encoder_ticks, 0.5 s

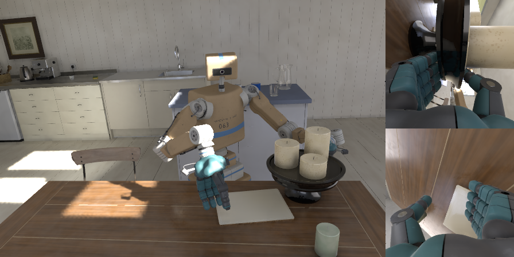R joints 44 67 82 -123 93 22, 666 -573 94, 47 -10 -88, -82 31 -48, 91, tips 0 -61 180, 43 56 184, 14 56 184, -14 56 184, -43 56 184. L joints 61 12 56 97 -79 109, 709 -69 117, 3 -100 -6, 2 -6 100, 46, tips 0 35 178, 43 -36 184, 14 -36 184, -14 -36 184, -43 -36 184. Torso joints 275. Camera 1375 -1186 736, -76 55 -34, 61 79 -7
2552,2810,2977,647,3102,2302,91,0,-61,180,43,56,184,14,56,184,-14,56,184,-43,56,184,2745,2186,2684,3156,1152,3284,46,0,35,178,43,-36,184,14,-36,184,-14,-36,184,-43,-36,184,275

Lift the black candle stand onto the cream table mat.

2579,2785,2904,791,3009,2092,81,0,-57,180,43,53,184,14,53,184,-14,53,184,-43,53,184,2743,2186,2682,3162,1153,3278,31,0,13,171,43,-24,181,14,-24,181,-14,-24,181,-43,-23,181,275
